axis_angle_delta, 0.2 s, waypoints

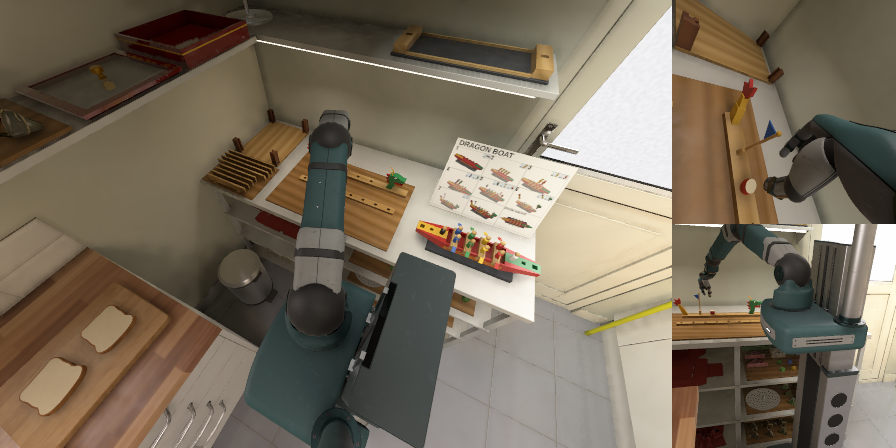R 332 -707 973, -15 -10 -98, 56 -83 0, 22, tips 15 22 124, 15 73 125, 7 44 74. Base. Head -65 55. Camera -30 108 1671, 24 -52 -82, -91 -42 0

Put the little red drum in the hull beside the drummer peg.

position: -1.3 -0.6 -3.4; rotation: -0.06 0.00 -1.00 0.8; gripper: 2.3; thumb: 0.0 -0.1 0.0; index: 0.0 0.1 0.0; middle: 0.0 0.0 0.0
